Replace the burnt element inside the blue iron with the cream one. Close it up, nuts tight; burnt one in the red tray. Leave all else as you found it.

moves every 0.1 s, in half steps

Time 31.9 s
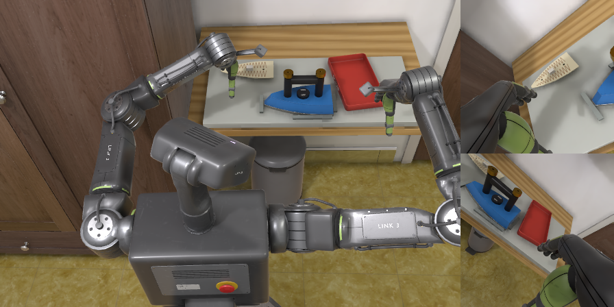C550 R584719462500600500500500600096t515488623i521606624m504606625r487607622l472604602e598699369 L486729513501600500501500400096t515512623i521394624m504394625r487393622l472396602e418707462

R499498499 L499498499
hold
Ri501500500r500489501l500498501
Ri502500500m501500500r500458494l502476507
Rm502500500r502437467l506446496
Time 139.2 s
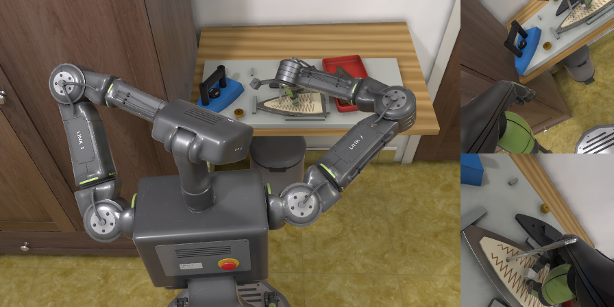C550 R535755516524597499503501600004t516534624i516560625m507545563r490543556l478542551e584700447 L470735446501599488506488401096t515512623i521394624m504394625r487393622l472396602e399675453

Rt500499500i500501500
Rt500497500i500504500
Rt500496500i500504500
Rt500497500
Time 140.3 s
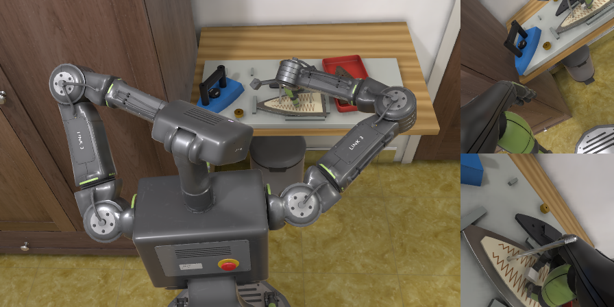C550 R535755516523597499503500600010t516529624i516564626m507545563r490543556l478542551e584700447 L470735445501599488506488401096t515512623i521394624m504394625r487393622l472396602e400675453

R499478499t500491500i500515500m500498504r500499504l501498503
R497452500i500514499m500498507r500498507l501498506
R499422501501498499500i499503500m500499507l500500504
R500406506t499498500i499497500m499500506r500500502l500500502e490466490
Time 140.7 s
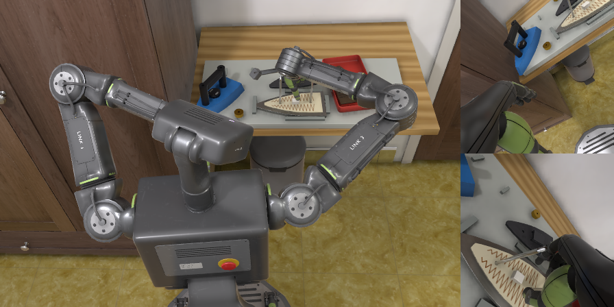C550 R535743517524597499502500600024t516521624i515577625m507543571r490541562l478540556e584697445 L470735446501599488506488401096t515512623i521394624m504394625r487393622l472396602e399675453

R502418524501492499500r500500502l500500502e486470498
R503448547500484497500m500500502r500500502
R507494571500478497500
R510534585500474497500r500500502l501500501
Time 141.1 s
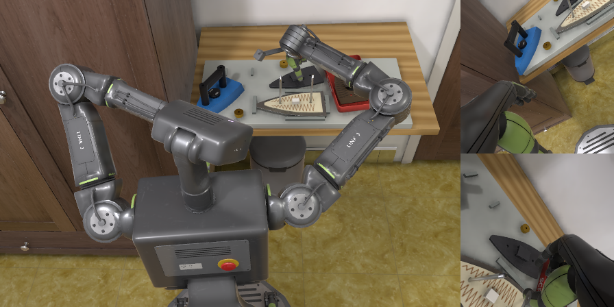C550 R536736529525597502490501599024t515520624i515575625m506543574r490541564l478540558e580694448 L470735445501599488506488401096t515512623i521394624m504394625r487393622l472396602e400674453

R509552586501472496500
R509554580503474494500e481528534
R507544562503480497500l500499501e482522527
R504530542504486498500
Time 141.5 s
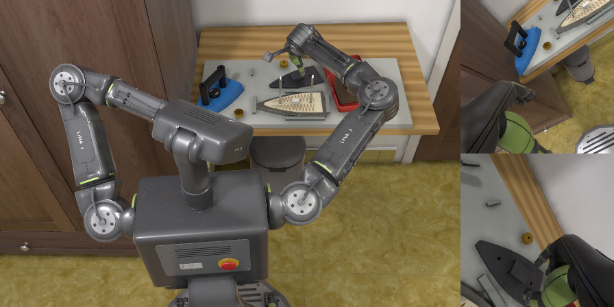C550 R538746544527596506474501597024t515520624i515574625m506543574r490541566l479540559e576700455 L470735446501599488506488401096t515512623i521394624m504394625r487393622l472396602e399675453

R500514520503492500500
hold
R499498499
hold
R500502497
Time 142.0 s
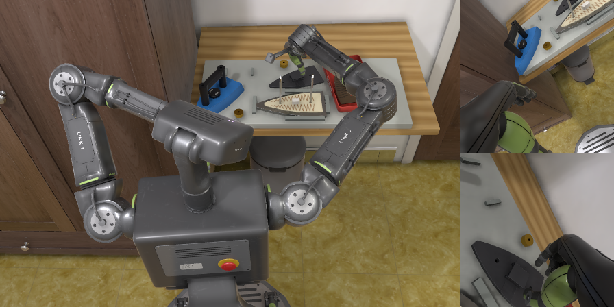C550 R539748547526596508470500596024t515520624i515574625m506543574r490541566l478539559e575702457 L470735446501599488506488401096t515512623i521394624m504394625r487393622l472396602e399675453

R501516499
R501532499500502500500
R501538499
R500532497
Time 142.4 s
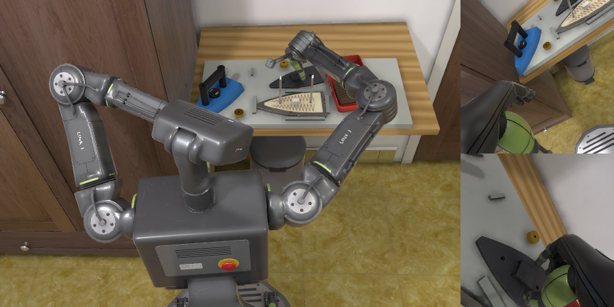C550 R539754547526596508471500596024t515520624i515574625m506543574r490541566l478539559e576704457 L470735446501599488506488401096t515512623i521394624m504394625r487393622l472396602e399675453

R497518497
hold
hold
R499500499t500504500i500495500
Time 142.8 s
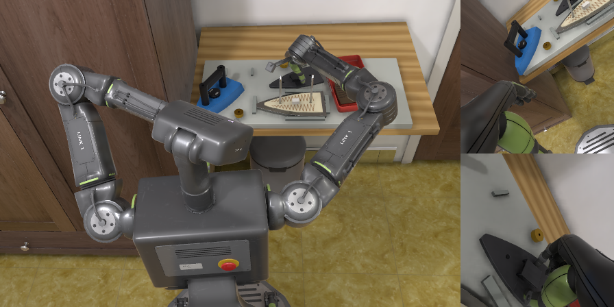C550 R539756547526596508471500596024t515520624i515574625m506543574r490541566l478539559e576705457 L470735445501599488506488401096t515512623i521394624m504394625r487393622l472396602e399675453

hold
Ri501494500
Rt501503501i501494500
R500500497499500499500t501503501i501494500
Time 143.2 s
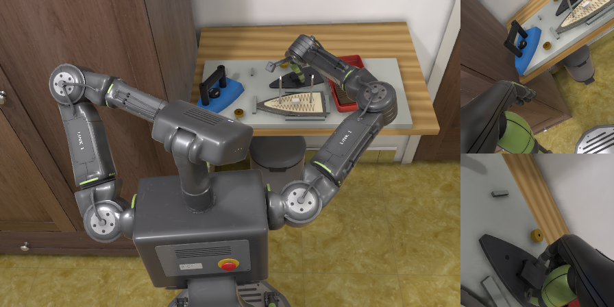C550 R539756547526596508471500596017t515524625i515569626m507543574r490541566l478539559e576705457 L470735446501599488506488401096t515512623i521394624m504394625r487393622l472396602e399675453

Rt500504500i500494500
Rt500506500i500498500
Rt500506499
Rt501507498i501490497
Rt502522492i504474491m500500498r500500498l501501498
Rt504534485i507462483m500500497r500500497
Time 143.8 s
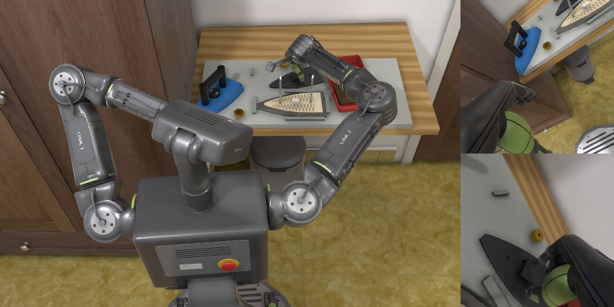C550 R539756547527596508471500596012t515528624i515567625m507543573r490541565l479539559e576705457 L470735446501599488506488401096t515512623i521394624m504394625r487393622l472396602e399675453

Rt505538482i508460480m500500497r500500497l501500497
R498500496m500500497r500500497l501500498
Rm500500497r500500497l501500498
Rm500500497r500500497l500500498
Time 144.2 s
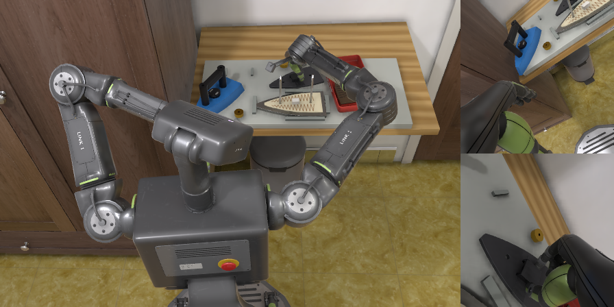C550 R539756547527596508471500596010t515529624i515566625m507543569r490540561l479540556e576705457 L470735446501599488506488401096t515512623i521394624m504394625r487393622l472396602e399675453

Rm500500497r500500497l500500498
hold
Rm500500497r500501497l500501498
R497490497
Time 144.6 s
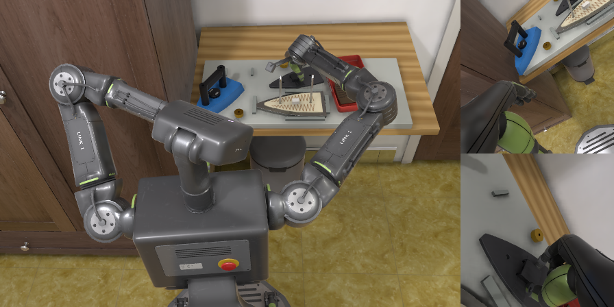C550 R539756547527596508471500596010t515529624i515566625m507544566r490541558l479540553e576705457 L470735446501599488506488401096t515512623i521394624m504394625r487393622l472396602e399675453

R499478499
R499448499m500501498r500501499l500501499e496478496
R497416497e493466493
R493392487503504500500e490460490
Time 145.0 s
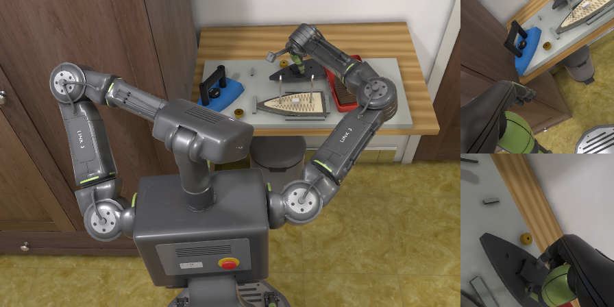C550 R539745547527596507472500596011t516529624i515566625m507544563r490542557l478541552e576701457 L470735446501599488506488401096t515512623i521394624m504394625r487393622l472396602e399674453

R492392473500510500500t503537483r499501499l500501499e491460486
R489402454500516500500e498460479
R486418434500524500500e502456472
R487428421500530500500e503458467
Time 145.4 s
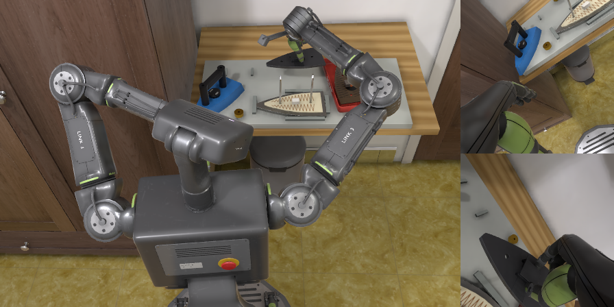C550 R537726535527596504486500599011t516529624i515566625m507545563r489543556l478542551e575692452 L470735446501599488506488401096t515512623i521394624m504394625r487393622l472396602e399674453

R485436420499530499500e501462470
R489452437499524499500e498470479
R490464455500518500500e497478486
R494482478e497488492
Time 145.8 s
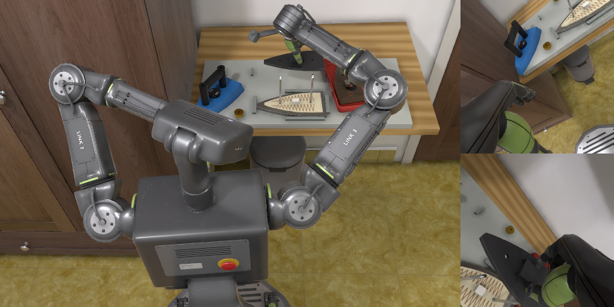C550 R536718523528596500502500600011t516529624i515566625m507545563r489543556l478542551e576686446 L470735446501599488506488401096t515512623i521394624m504394625r487393622l472396602e399674453

R496490493499502499500
hold
hold
hold
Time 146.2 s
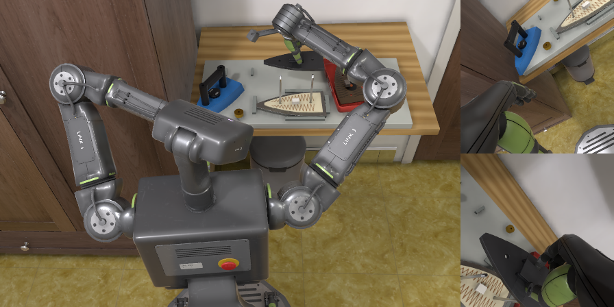C550 R536718523528596499502501600011t516529624i515566625m507545563r489543556l478542551e575685446 L470735446501599488506488401096t515512623i521394624m504394625r487393622l472396602e399675453

hold
R500502483
R501512470
R499514466
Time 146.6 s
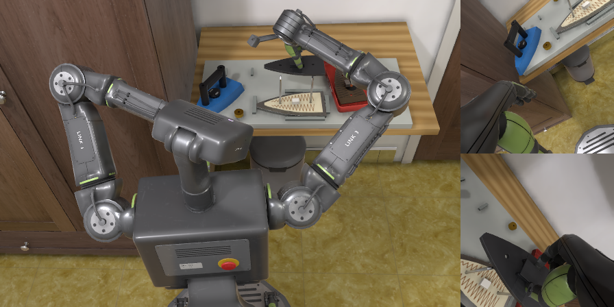C550 R536720520528596499502500600011t516529624i515566625m507545563r489543556l478542551e577686445 L470735446501599488506488401096t515512623i521394624m504394625r487393622l472396602e399675453

R499510469500498500500
R497502480
R497496492
hold
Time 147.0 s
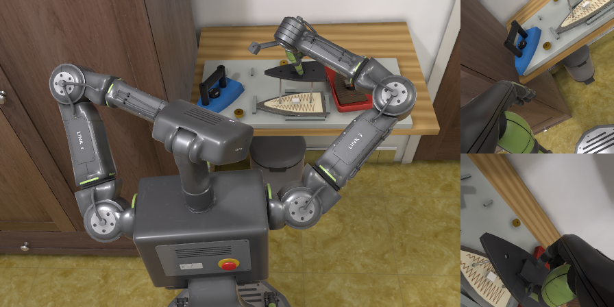C550 R536722516528596499501500600011t516529624i515566625m507545563r489543556l478542551e580687443 L470735446501599488506488401096t515512623i521394624m504394625r487393622l472396602e399675453

hold
R499498499
R497504500
R497512500
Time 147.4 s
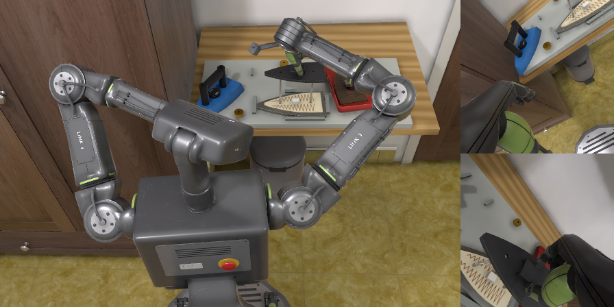C550 R536724516528596499501501600011t516529624i515566625m507545563r489543556l478542551e580688443 L470735446501599488506488401096t515512623i521394624m504394625r487393622l472396602e399675453

R497516497t502537483r500501500
R497520497
R497522497
R497512497
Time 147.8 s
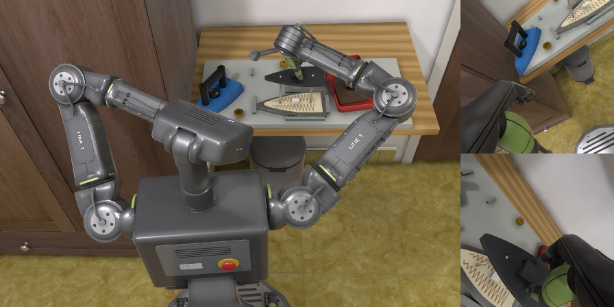C550 R536728516528596500501500600011t515529624i515566625m507545563r490543556l478542551e581690444 L470735445501599488506488401096t515512623i521394624m504394625r487393622l472396602e399675453

hold
hold
hold
hold
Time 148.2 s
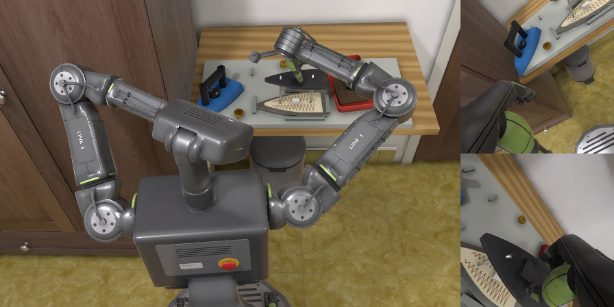C550 R536730516528596499501501600011t515529624i515566625m507545563r490543556l478542551e581691444 L470735446501599488506488401096t515512623i521394624m504394625r487393622l472396602e399675453

hold
R497490497
R497490497
hold
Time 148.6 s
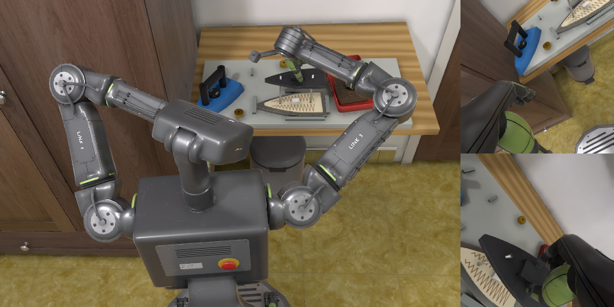C550 R536729516528596499501501600011t515529624i515566625m507545563r490543556l478542551e581690444 L470735446501599488506488401096t515512623i521394624m504394625r487393622l472396602e399675453

hold
hold
R497512497
R496536496e506508500
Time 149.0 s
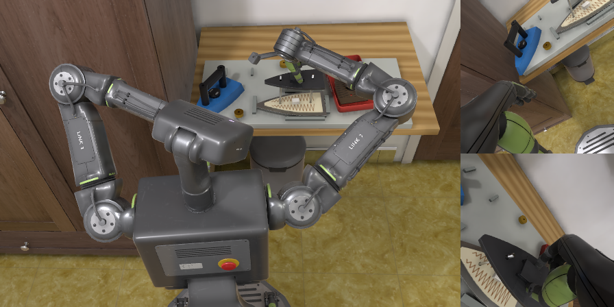C550 R536732516528596499501501600011t515529624i515566625m507545563r490543556l478542551e581691444 L470735446501599488506488401096t515512623i521394624m504394625r487393622l472396602e399675453

R497558497e509516503
R497568497e510524507
R498570496e509526508
R497560497e507522507
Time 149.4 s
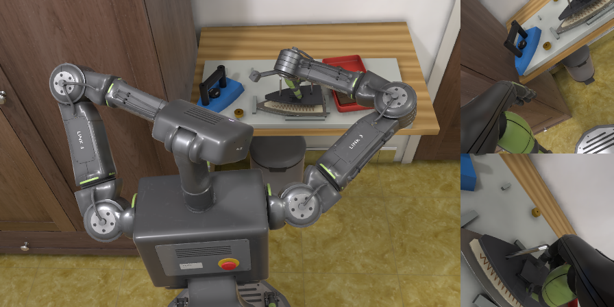C550 R536748516528596499501501600011t515529624i515566625m507545563r490543556l478542551e583695445 L470735446501599488506488401096t515512623i521394624m504394625r487393622l472396602e399675453

R497540497e503516506
R497524497t503529489i506469487e503510503
Rt501510497i502489497
R497498497t500499500i500501500
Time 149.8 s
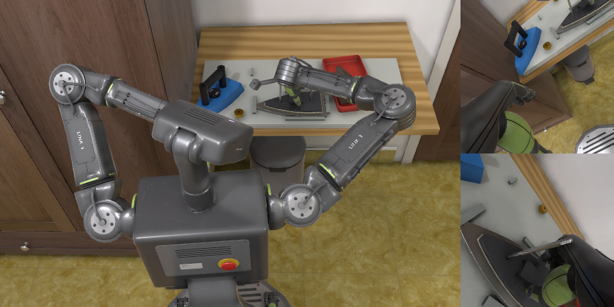C550 R536753516528596500501500600013t515528624i515567625m507545563r490543556l478542551e583698446 L470735445501599488506488401096t515512623i521394624m504394625r487393622l472396602e399675453

Rt500497500i500503500
Rt500496500i500505500
Rt500494500i500506500m500499505r500498503l501498503
Rt500496500i500503500m500498507r500499503l501497504
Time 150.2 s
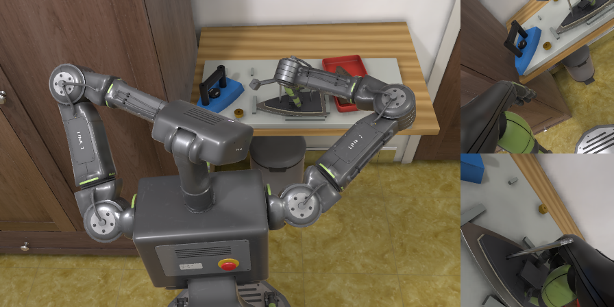C550 R536753516528596499501500600021t514523624i515573626m507544566r490542558l478541552e583698446 L470735446501599488506488401096t515512623i521394624m504394625r487393622l472396602e399675453

Ri500499500m499499508r500498506l500499503
Rm499500506r500499504l500499502
Rt501500500m500501504l500500502
Rr500500502
Rr500500502l501500502
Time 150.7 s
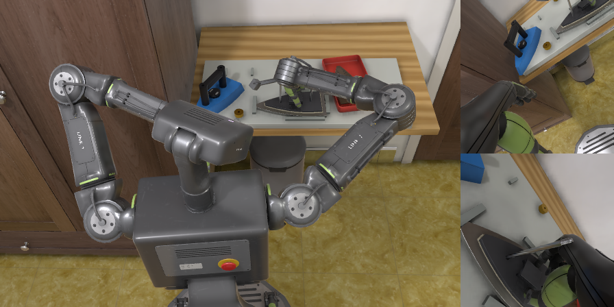C550 R536753516528596499501500600021t515522624i515572626m507543573r490541563l478540556e583698446 L470735446501599488506488401096t515512623i521394624m504394625r487393622l472396602e399675453

Rt500501500m500500501r500500502
Ri500499500r500500502l500500502
Rr500500502l500500502
R500500500
R500502500i501498499
hold
Ri500499500
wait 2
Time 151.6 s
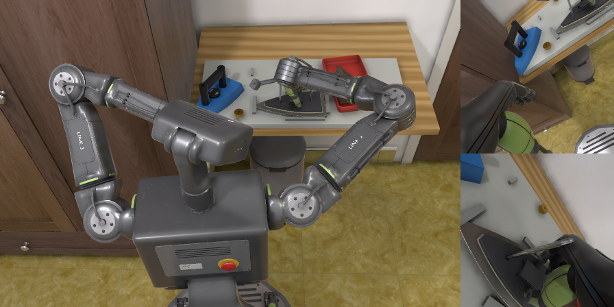C550 R536753516528596499501500600019t515523624i515570625m507543574r490541566l478540559e583698446 L470735445501599488506488401096t515512623i521394624m504394625r487393622l472396602e399675453

R501486499t500493500i500507500
R501468499t500492500i500508500
R499444499t500495500i500506500
R496430499t500499500i500501500
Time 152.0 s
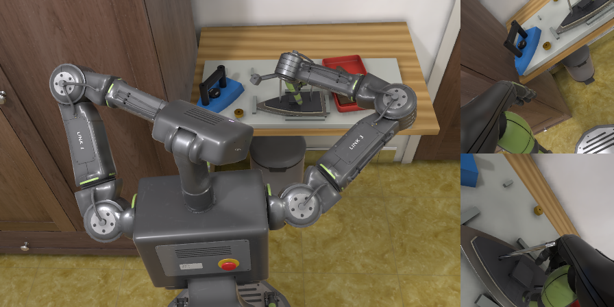C550 R536747516528596499502500600029t515516624i515577625m506543574r490541566l478540559e583696445 L470735446501599488506488401096t515512623i521394624m504394625r487393622l472396602e399675453

R496440499
R497458500e494482494
R500478500
hold
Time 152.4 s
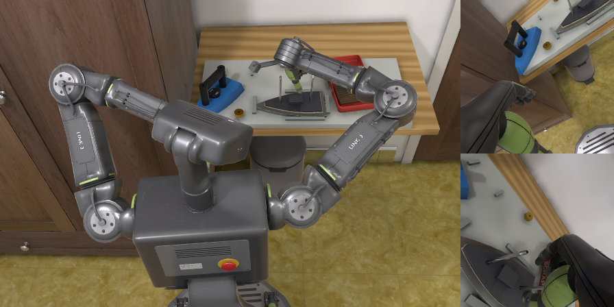C550 R536738516528596499501500600029t515516624i515577625m506543574r490541566l478540559e582693444 L470735445501599488506488401096t515512623i521394624m504394625r487393622l472396602e399675453

hold
hold
hold
Rt500497501i500504501m499500504
Rt500489502i503513502m499505523
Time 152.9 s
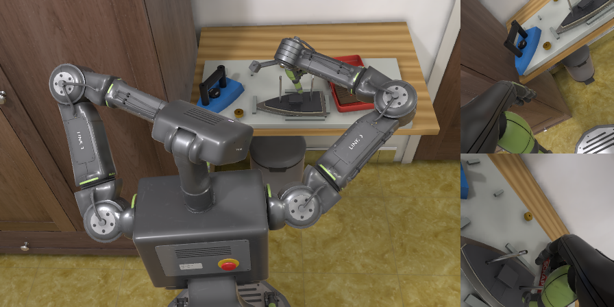C550 R536738516528596499501500600032t515514625i515580626m506543577r490541566l478540559e582693444 L470735445501599488506488401096t515512623i521394624m504394625r487393622l472396602e399675453

Rt500479500i505523500m499528543
Rt500477498i506521498m499552543
Rt500483497i506514497m499550524
Rm502535506
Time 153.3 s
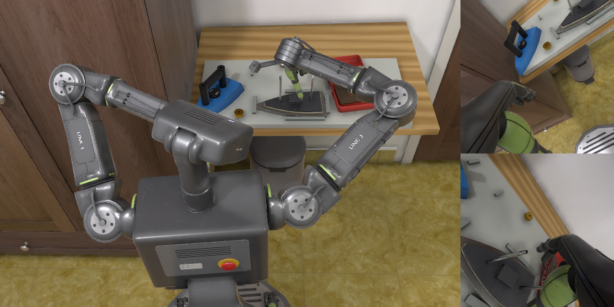C550 R536738516528596499501500600091t515491624i522603625m504590625r490541566l478540559e582693444 L470735446501599488506488401096t515512623i521394624m504394625r487393622l472396602e399675453

Rm502517500
hold
hold
hold
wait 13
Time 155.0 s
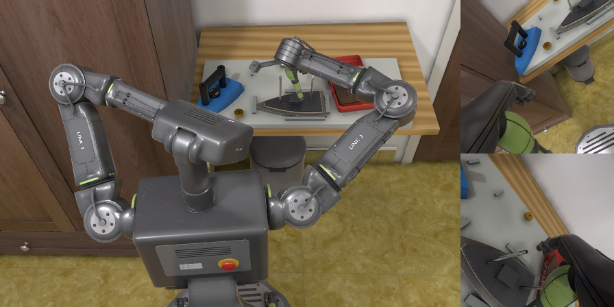C550 R536738516528596499501500600096t515488623i524605624m506607625r490541566l478540559e582693444 L470735446501599488506488401096t515512623i521394624m504394625r487393622l472396602e399675453

R480494500500492503500t500506501i500496501m500496500
R459490502500482506500t500517501i500484501m500488500
R441486504500474506500i500484501m500488500
R428484509500470508500t500512500i500488500m500488500
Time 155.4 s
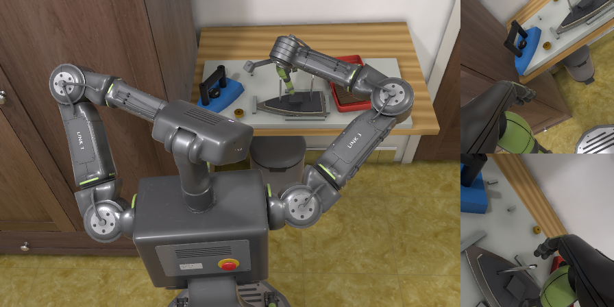C550 R526736518524597503486500599073t515504624i524590625m506595625r490541566l478540559e580692446 L470735445501599488506488401096t515512623i521394624m504394625r487393622l472396602e399675453

R424484510499468510500t500514500i500488500m500488500e479492519
R422484509497466511500t500515500i500488500m500488500e476492519
R424482507497464511500t500514500i500488500m500488500
R425484509497466509500t500503500i500495500m500488500
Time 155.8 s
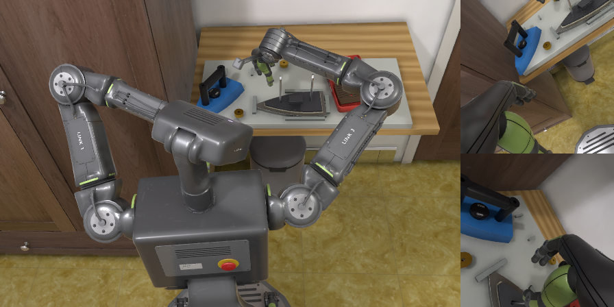C550 R511733520516598506464501593045t515519624i524577625m506581625r490541566l478540559e575691451 L470735446501599488506488401096t515512623i521394624m504394625r487393622l472396602e399675453

R424482510497466509500t500502500i500495500m500493500
R424484510496466510500t500502500m500495500
R424484510496466510500i500497500m500497500
R425484509495466509500t501507499i499496499m500495499r500500499e458502532
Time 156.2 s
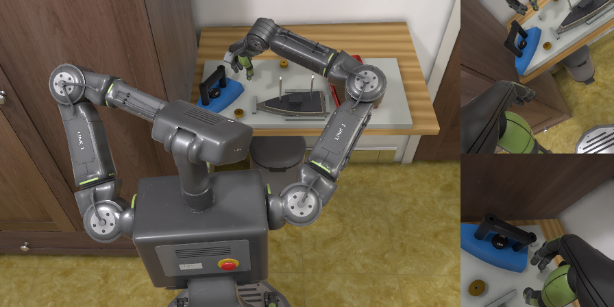C550 R493730523507600505439500579035t515522624i524571625m506572625r490541566l478540559e568693458 L470735446501599488506488401096t515512623i521394624m504394625r487393622l472396602e399675453

R422484509495466509500t501500500i500499500m500499500r500499500
R422484509495466509500t500499500
R427486510494468506500
R432488510494470506500
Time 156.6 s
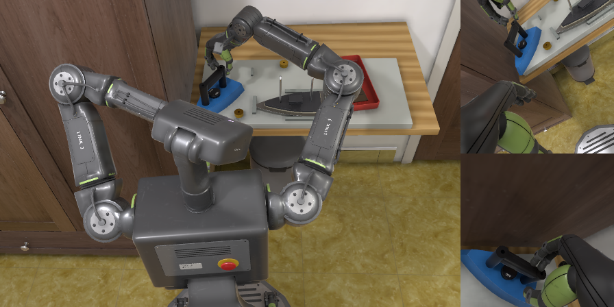C550 R476727525501600501421500561034t515522624i524571625m506571625r490540566l478540559e556694466 L470735446501599488506488401096t515512623i521394624m504394625r487393622l472396602e400675453

R451500505496478504500
R473512502499488501500
R490510499
hold
